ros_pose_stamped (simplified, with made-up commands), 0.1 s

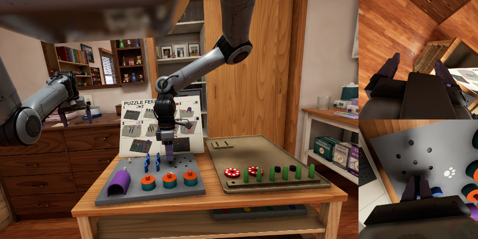R 365 -96 49, 0 0 -100, -100 2 0, 14. L 543 326 193, 28 8 -96, 30 -95 1, 94. Base. Camera -300 -103 361, 97 -6 -23, -8 -99 -8
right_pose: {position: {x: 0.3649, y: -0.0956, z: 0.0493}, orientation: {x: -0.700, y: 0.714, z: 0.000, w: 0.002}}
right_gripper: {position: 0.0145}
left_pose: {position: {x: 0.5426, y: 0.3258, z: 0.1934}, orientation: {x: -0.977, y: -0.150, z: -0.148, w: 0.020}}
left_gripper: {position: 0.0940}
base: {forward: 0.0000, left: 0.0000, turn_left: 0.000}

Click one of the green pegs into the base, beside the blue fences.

right_pose: {position: {x: 0.3648, y: -0.0958, z: 0.0436}, orientation: {x: -0.700, y: 0.714, z: 0.000, w: 0.002}}
right_gripper: {position: 0.0085}
left_pose: {position: {x: 0.5424, y: 0.3261, z: 0.1935}, orientation: {x: -0.977, y: -0.150, z: -0.148, w: 0.020}}
